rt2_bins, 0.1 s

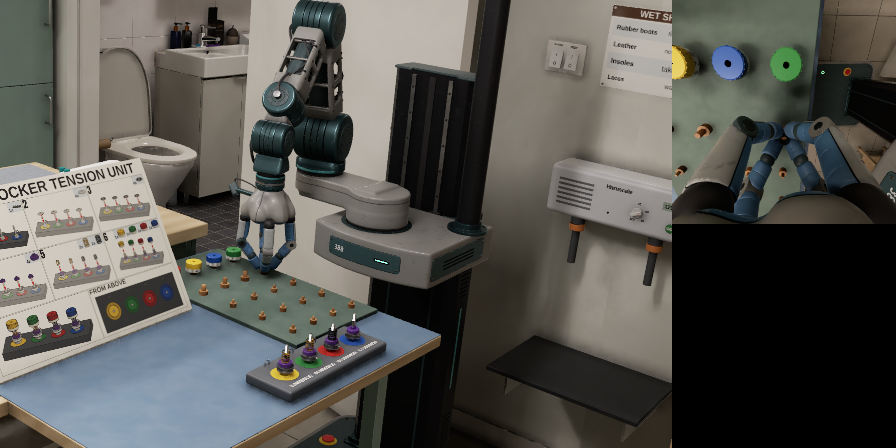R 322 -99 36, 0 0 -100, -70 72 0, 11, tips 0 -14 157, 14 0 158, 0 16 157, -16 0 158. Base. Camera 1753 1059 722, -78 -54 -31, -59 80 9

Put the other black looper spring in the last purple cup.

0 128 128 131 128 128 128 255 128 128 128 128 128 128 128 128 128 128 128 128 128 128 128
